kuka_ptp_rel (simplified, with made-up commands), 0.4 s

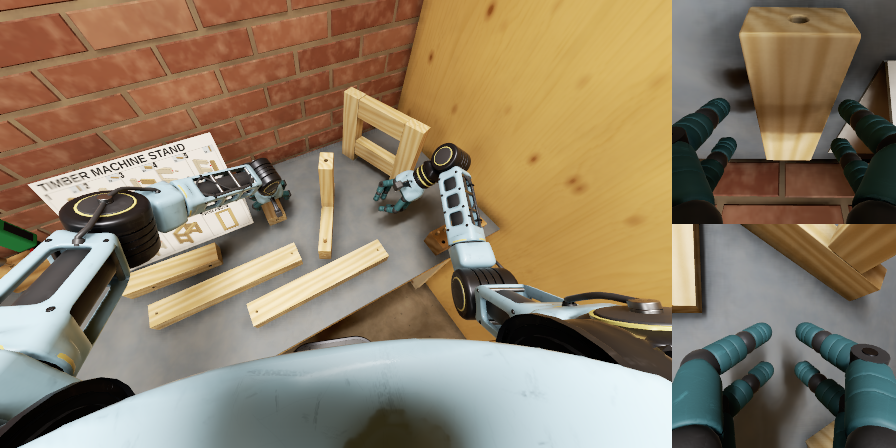R joints 21 12 5 80 45 -97 -23, 522 -211 869, 13 57 -82, 90 27 33, 18, tips 19 -17 131, 19 17 131, -19 17 131, -19 -17 131. L joints 71 15 -106 56 57 -54 -11, 627 146 814, 40 14 -91, -33 94 0, 84, tips 18 50 131, 19 -50 131, -19 -50 131, -19 50 131. Torso joints 765. Base. Camera 121 -9 1449, 51 -7 -86, -13 -99 0

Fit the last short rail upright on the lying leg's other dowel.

R: GRIP(18.1)
L: PTP_REL {A1 -3.04, A2 -2.76, A3 0.18, A4 -6.00, A5 -0.37, A6 2.83, A7 -1.52}
L: GRIP(58.4)
L: SET_thumb({thumb_x 0.0, thumb_y -9.8, thumb_z 0.1})
L: SET_index({index_x 0.0, index_y 14.4, index_z 0.1})
L: SET_middle({middle_x 0.0, middle_y 14.0, middle_z 0.1})
L: SET_ring({ring_x 0.0, ring_y -14.0, ring_z 0.1})
